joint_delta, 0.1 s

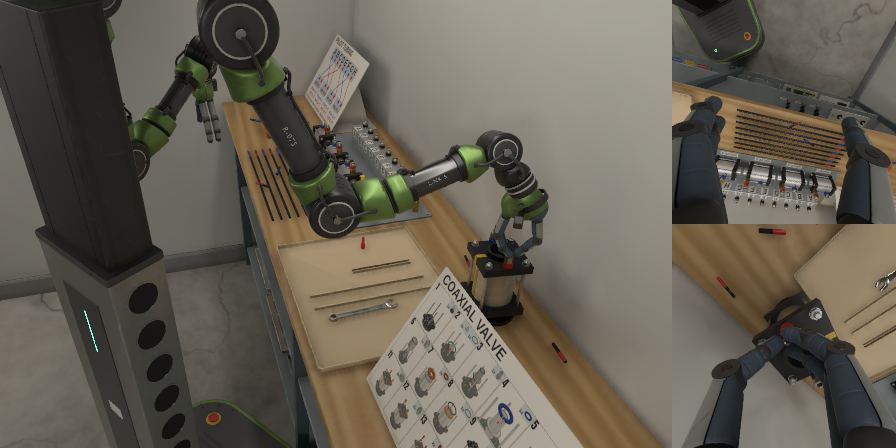R joints 38 17 93 -20 -76 -149, 486 -582 1070, 0 1 -100, -34 94 1, 0, tips 0 -9 146, 12 7 145, -12 10 147. L joints 7 -6 130 -34 -99 -135, 413 320 1123, 0 0 -100, 42 91 0, 126, tips 0 75 145, 12 -74 147, -12 -74 147. Torso joints 817. Base. Camera -518 -900 1780, 65 52 -55, 63 -78 1

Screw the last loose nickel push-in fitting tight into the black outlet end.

R475540431345367808501t500500500i500502501m500495497 L498502498499499501500 B500500500
